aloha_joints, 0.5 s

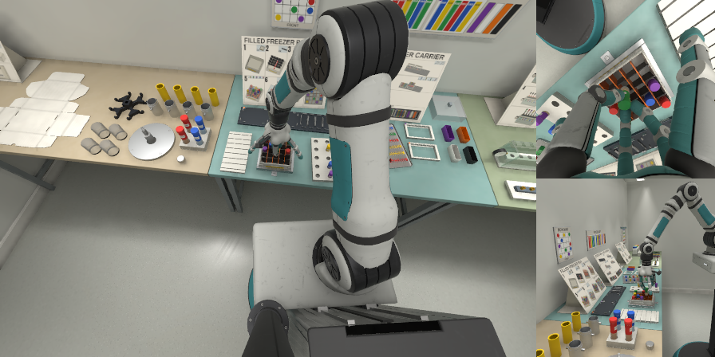R joints -15 33 114 1 33 24, 524 126 104, 0 0 -100, 99 -17 0, 16, tips 0 -17 147, 102 -33 138, 8 12 147, -10 13 147, -102 -33 138. Torso joints 779. Base. Camera 6 185 855, 45 -2 -89, -5 -100 0
[-0.262, 0.570, 1.990, 0.009, 0.577, 0.426, 0.10, 0.000, -0.017, 0.147, 0.102, -0.033, 0.138, 0.008, 0.012, 0.147, -0.010, 0.013, 0.147, -0.102, -0.033, 0.138, 0.779, 0.000, 0.000, 0.000]

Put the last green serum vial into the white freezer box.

[-0.256, 0.599, 1.968, 0.032, 0.586, 0.401, 0.00, 0.000, -0.014, 0.144, 0.102, -0.033, 0.138, 0.007, 0.010, 0.145, -0.008, 0.011, 0.145, -0.102, -0.034, 0.138, 0.779, 0.000, 0.000, 0.000]
